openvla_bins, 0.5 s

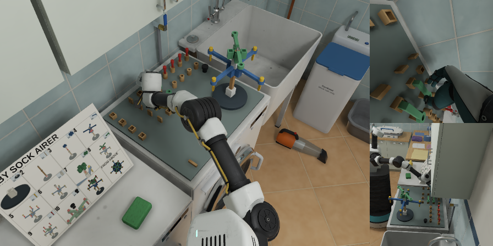R -145 -154 1357, 35 19 92, -78 -48 40, 30, tips 15 24 125, 24 69 126, 7 69 125, -10 40 66, -22 39 60. Base. Camera 1901, 0 -62 -79

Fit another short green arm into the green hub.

128 137 140 128 128 128 80 128 128 128 128 128 128 128 128 128 128 128 128 128 128 128 128 128 128
